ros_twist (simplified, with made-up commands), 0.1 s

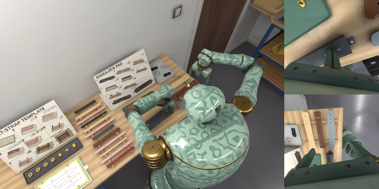R 393 -283 245, 0 0 -100, -94 -34 0, 110. L 385 -38 35, -14 11 -98, -57 -82 -1, 2. Base. Camera -149 390 1277, 50 -24 -84, -47 -88 -3

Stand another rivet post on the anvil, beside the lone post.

right_twist: {linear: {x: 0.000, y: 0.000, z: 0.000}, angular: {x: 0.00, y: 0.00, z: 0.00}}
right_gripper: {position: 0.110}
left_twist: {linear: {x: 0.000, y: 0.000, z: 0.000}, angular: {x: 0.00, y: 0.00, z: 0.00}}
left_gripper: {position: 0.014}
cmd_vel: {linear: {x: 0.000, y: 0.000}, angular: {z: 0.00}}
